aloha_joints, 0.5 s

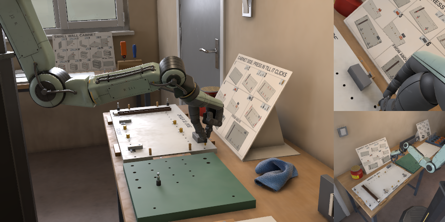R joints -31 11 91 27 -70 -41, 494 375 46, 2 7 -100, 33 94 7, 0, tips 19 46 148, 22 66 150, 8 54 75, -14 51 68. Torso joints 733. Base. Camera 1021 -616 457, -54 79 -28, 83 55 -4
[-0.549, 0.186, 1.592, 0.463, -1.222, -0.720, 0.00, 0.019, 0.046, 0.148, 0.022, 0.066, 0.150, 0.008, 0.054, 0.075, -0.014, 0.051, 0.068, 0.733, 0.000, 0.000, 0.000]

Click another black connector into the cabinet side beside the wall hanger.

[-0.550, 0.180, 1.574, 0.466, -1.200, -0.731, 0.00, 0.020, 0.055, 0.145, 0.023, 0.057, 0.147, 0.008, 0.054, 0.075, -0.014, 0.051, 0.067, 0.733, 0.000, 0.000, 0.000]
